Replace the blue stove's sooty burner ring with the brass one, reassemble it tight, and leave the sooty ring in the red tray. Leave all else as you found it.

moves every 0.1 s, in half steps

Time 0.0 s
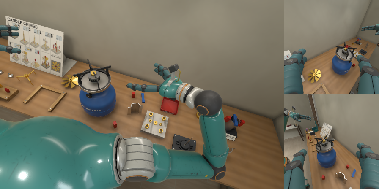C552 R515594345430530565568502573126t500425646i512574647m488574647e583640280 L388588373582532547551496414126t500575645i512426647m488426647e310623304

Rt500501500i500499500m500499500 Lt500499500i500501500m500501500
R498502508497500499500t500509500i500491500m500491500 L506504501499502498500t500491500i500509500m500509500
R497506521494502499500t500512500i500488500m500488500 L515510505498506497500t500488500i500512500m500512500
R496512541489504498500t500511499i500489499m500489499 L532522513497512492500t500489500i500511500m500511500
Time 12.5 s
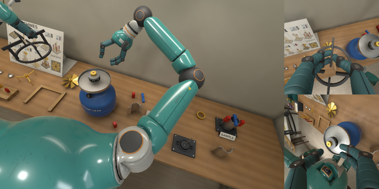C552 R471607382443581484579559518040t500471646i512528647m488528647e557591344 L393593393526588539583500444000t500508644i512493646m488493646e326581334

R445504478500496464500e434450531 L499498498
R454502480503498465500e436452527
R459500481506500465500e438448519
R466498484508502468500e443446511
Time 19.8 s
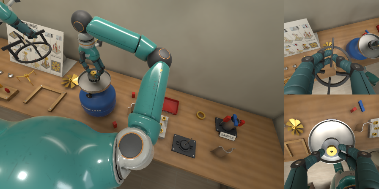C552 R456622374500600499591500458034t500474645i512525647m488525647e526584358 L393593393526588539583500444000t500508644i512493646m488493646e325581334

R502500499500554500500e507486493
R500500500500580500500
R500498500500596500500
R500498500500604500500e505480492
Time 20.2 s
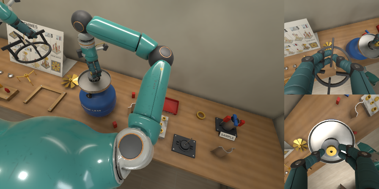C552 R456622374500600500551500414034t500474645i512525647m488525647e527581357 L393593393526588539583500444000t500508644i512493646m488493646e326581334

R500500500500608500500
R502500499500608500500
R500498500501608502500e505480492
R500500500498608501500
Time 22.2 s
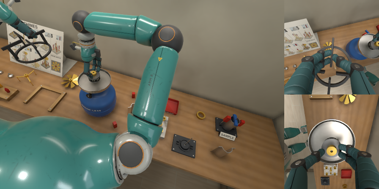C552 R456622374500600499532500595034t500474645i512525647m488525647e525557346 L393593393526588539583500444000t500508644i512493646m488493646e326581334

R500500500500608500500e491472482
R500498500500608500500t500504500i500496500m500496500
R500500500500608500500t500505500i500495500m500495500e493486490
R500502500500606500500t500505500i500495500m500495500e502500499
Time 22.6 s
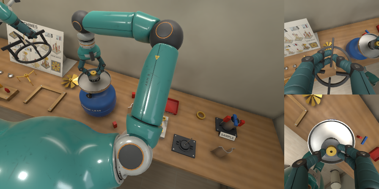C552 R456623374500600500590500543027t500478645i512522647m488521647e523553343 L393593393526588539583500444000t500508644i512493646m488493646e326581334

R502502499500592500500t500505500i500495500m500495500
R502500499500574500500t500499500i500495500m500495500
R502502499500544500500t500499500i500495500m500495500
Ri500495500m500495500
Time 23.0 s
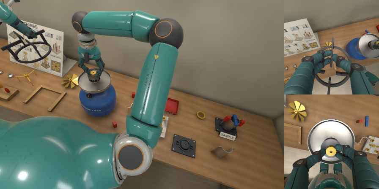C552 R456623374500600500600500499021t500477646i512516647m488516647e523551342 L393593393526588539583500444000t500508644i512493646m488493646e326581334

R500500500500504500500i500495500m500495500
R500500500500498500500i500495500m500495500
R498502501500472500500t500501500i500499500m500499500
R498502501500440500500t500507498i500496498m500497498
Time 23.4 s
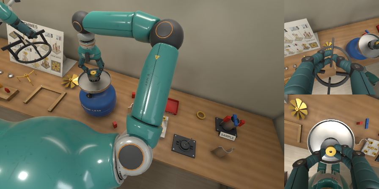C552 R456623374500600500599500512019t500477646i512514647m488513647e523552343 L393593393526588539583500444000t500508644i512493646m488493646e326581334

R498502501500412500500t500511496i500492496m500493496e510522515
R498502501500396500500t500514495i500489496m500490496
R499500498500390500500 Lt500468479m500534475
R499500498500388500500t500512496e510526515
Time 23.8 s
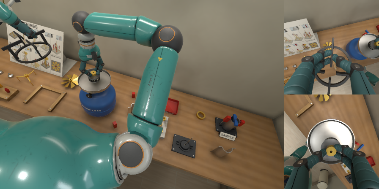C552 R456623374500600500563500577016t500480645i512514647m488512646e525558346 L393593393526588539583500444000t500508645i512493646m488493646e326581334

R499500498500388500500i500489496
R499500498500388500500e506524513
R499500498500388500500
R498500497500388500500
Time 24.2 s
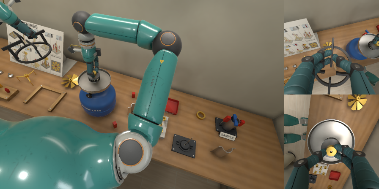C552 R456623375500600500486500599016t500480645i512514647m488513646e527563349 L393593393526588539583500444000t500508645i512493646m488493646e326582334

R499500496500388500500e503522512
R499500496500386500500
R499500496499388498500
R499500496499388498500e500516507
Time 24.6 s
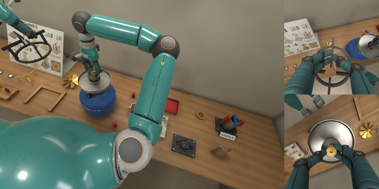C552 R456623375500600500417500556016t500480645i512514647m488513646e527569352 L393593393526588539583500444000t500508645i512493646m488493646e325581334

R501500497500386500500e499506503
R502500496502388499500
R502500496502388499500
R502500496499388498500e498524511
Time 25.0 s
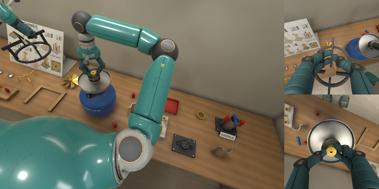C552 R456623375499600500403499477016t500480645i512514647m488513646e528572353 L393593393526588539583500444000t500508645i512493646m488493646e326581334

R502500496499388498500
R502500496502388499500e500518507
R503500498502388499500
R503500498501388497500
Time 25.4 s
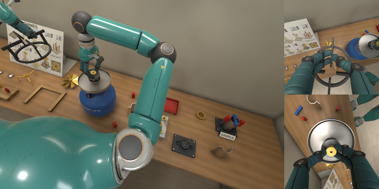C552 R456623374499600500452500412016t500480645i512514647m488513646e528577355 L393593393526588539583500444000t500508645i512493646m488493646e326581334

R503498498501388497500e499516506
R502500499502390499500
R502498499502388499500
R503498501502388499500e499516506
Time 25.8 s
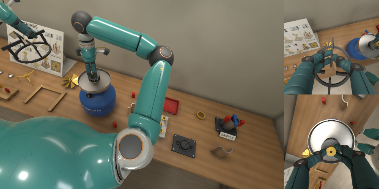C552 R456623374500600500533500405016t500480645i512514647m488512646e527581357 L393593393526588539583500444000t500508645i512493646m488493646e326582334

R503500501500388500500
R500500500502392499500
R500500500502404499500e496512505
R500498500500424500500t500508497i500492497m500493497
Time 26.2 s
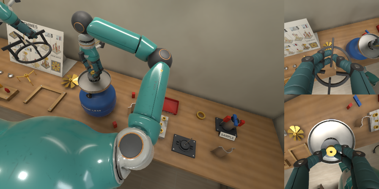C552 R456623374500600500588500452016t500480645i512514647m488512646e526584358 L393593393526588539583500444000t500508645i512493646m488493646e326581334

R500498500500456500500t500503499i500497499m500497499
Rt500499500i500501500m500501500
R498498501t500498500i500502500m500502500
Rt500497500i500503500m500503500
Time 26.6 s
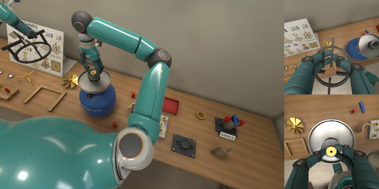C552 R456622374500600500593500464021t500478645i512516647m488515647e526585358 L393593393526588539583500444000t500508645i512493646m488493646e326581334

Rt500496500i500504500m500504500
Rt500495500i500509500m500511500
Rt500498500i500507500
Rm500506500
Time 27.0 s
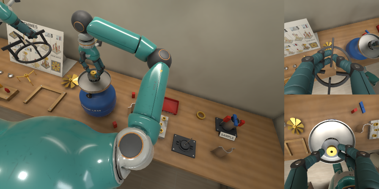C552 R456622374500600500593500463033t500473645i512524647m488524647e526585358 L393593393526588539583500444000t500508645i512493646m488493646e326581334

R502500499500502500500
R502498499500512500500
R502498499500526500500
R500498500500554500500
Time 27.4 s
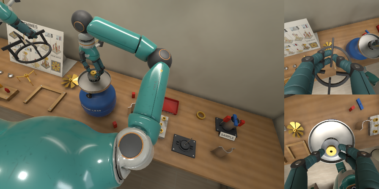C552 R456622374500600500587500450034t500474645i512525647m488525647e526585358 L393593393526588539583500444000t500508645i512493646m488493646e326581334

R500500500500580500500e506486494
R500500500500596500500
R502500499498602501500
R500498500498608501500e505478492
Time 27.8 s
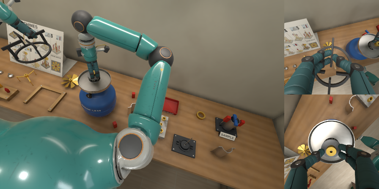C552 R456622374500600500542500409034t500474645i512525647m488525647e527582357 L393593393526588539583500444000t500508645i512493646m488493646e326582335

R500500500500608500500
R500500500500606500500
R502502499498606501500e505482492
R500498500498608501500
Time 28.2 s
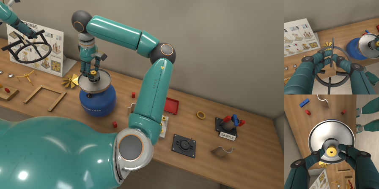C552 R456622374500600500455500410034t500474645i512525647m488525647e527577356 L393593393526588539583500444000t500508645i512493646m488493646e326582334

R500498500500608500500
R500500500500608500500e503478491
R502500499500608500500
R500500500500610500500
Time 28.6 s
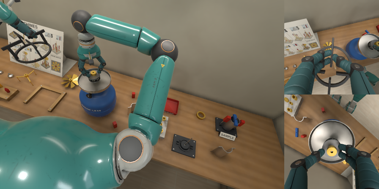C552 R456622374500600500404500471034t500474645i512525647m488525647e527573354 L393593393526588539583500444000t500508645i512493646m488493646e326581334

R500500500498608501500e501478490
R500500500499606503500
R502498499500608500500
R502500499500608500500e497474488
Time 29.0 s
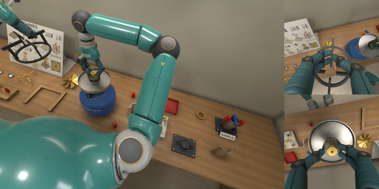C552 R456622374500600500412500548034t500474645i512525647m488525647e527569352 L393593393526588539583500444000t500508645i512493646m488493646e326581334

R500500500500608500500
R500500500498608501500
R499500498498608501500e497476488
R500500500500606500500
